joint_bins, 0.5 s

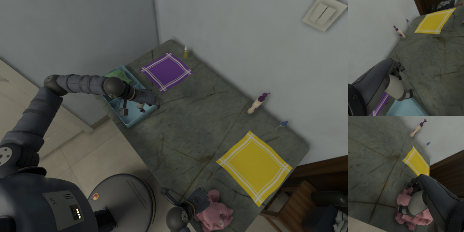R joints 80 68 -97 129 39 -73 69, 472 -279 70, -1 -16 -99, 100 0 -1, 32, tips 15 14 124, 15 79 125, 6 43 74, -10 41 66, -21 39 59. L joints 82 48 -70 107 71 -73 31, 563 155 213, 0 0 -100, -89 46 0, 33, tips 15 -13 124, 15 -80 125, 7 -44 74, -10 -41 66, -21 -39 60. Torso joints 602. Base. Camera 422 -203 876, 27 34 -90, 76 -65 -2

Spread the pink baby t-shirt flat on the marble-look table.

114 122 122 112 109 137 129 85 128 128 128 128 128 128 128 128 128 128 128 128 128 128 128 128 128 128 128 128 128 128 88 128 128 128 128 128 128 128 128 128 128 128 128 128 128 128 128 128 128 128
